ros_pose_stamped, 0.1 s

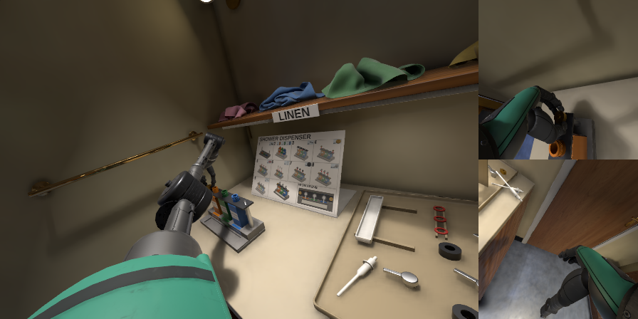R 447 -217 93, 0 0 -100, 100 1 0, 96, tips 15 -12 123, 21 106 124, 4 106 125, -13 107 122, -28 104 102. L 277 859 147, 1 -1 -100, 73 -68 1, 19, tips 16 -30 123, 24 -63 125, 7 -64 125, -10 -40 62, -21 -40 56. Base. Head 67 9. Camera 175 86 440, 32 91 -27, 88 -39 -27
right_pose: {position: {x: 0.4474, y: -0.2168, z: 0.0934}, orientation: {x: -0.704, y: -0.710, z: 0.000, w: 0.000}}
right_gripper: {position: 0.0960}
right_thumb: {thumb_x: 0.0150, thumb_y: -0.0120, thumb_z: 0.1231}
right_index: {index_x: 0.0211, index_y: 0.1056, index_z: 0.1242}
right_middle: {middle_x: 0.0040, middle_y: 0.1063, middle_z: 0.1253}
right_ring: {ring_x: -0.0125, ring_y: 0.1067, ring_z: 0.1216}
right_little: {little_x: -0.0281, little_y: 0.1044, little_z: 0.1022}
left_pose: {position: {x: 0.2766, y: 0.8587, z: 0.1472}, orientation: {x: 0.916, y: 0.400, z: 0.002, w: 0.006}}
left_gripper: {position: 0.0187}
left_thumb: {thumb_x: 0.0159, thumb_y: -0.0300, thumb_z: 0.1233}
left_index: {index_x: 0.0236, index_y: -0.0633, index_z: 0.1249}
left_middle: {middle_x: 0.0065, middle_y: -0.0642, middle_z: 0.1245}
left_ring: {ring_x: -0.0099, ring_y: -0.0403, ring_z: 0.0620}
left_little: {little_x: -0.0209, little_y: -0.0400, little_z: 0.0556}
base: {forward: 0.0000, left: 0.0000, turn_left: 0.000}
head: {pan: 1.169, tilt: 0.166}

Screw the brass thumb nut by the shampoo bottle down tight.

right_pose: {position: {x: 0.4471, y: -0.2168, z: 0.0936}, orientation: {x: -0.704, y: -0.710, z: 0.000, w: 0.000}}
left_pose: {position: {x: 0.2760, y: 0.8591, z: 0.1468}, orientation: {x: 0.923, y: 0.384, z: 0.005, w: 0.009}}
left_gripper: {position: 0.0036}
left_thumb: {thumb_x: 0.0162, thumb_y: -0.0419, thumb_z: 0.1199}
left_index: {index_x: 0.0225, index_y: -0.0553, index_z: 0.1227}
left_middle: {middle_x: 0.0063, middle_y: -0.0572, middle_z: 0.1224}
left_ring: {ring_x: -0.0099, ring_y: -0.0403, ring_z: 0.0590}
left_little: {little_x: -0.0210, little_y: -0.0394, little_z: 0.0544}
base: {forward: -0.0001, left: 0.0000, turn_left: 0.000}
head: {pan: 1.168, tilt: 0.166}
